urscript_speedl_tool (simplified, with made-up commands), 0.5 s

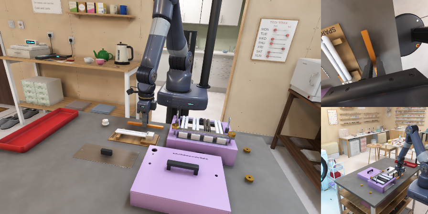R -45 394 725, 0 100 0, 19 0 98, 13. Base. Camera 1290, 2 39 92, 100 -6 0

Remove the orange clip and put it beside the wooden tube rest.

speedl(in_tool([0.001, 0.000, 0.011, 0.00, 0.00, 0.00]), a=5)
rq_move(239)
set_base([0.000, 0.000, 0.000])
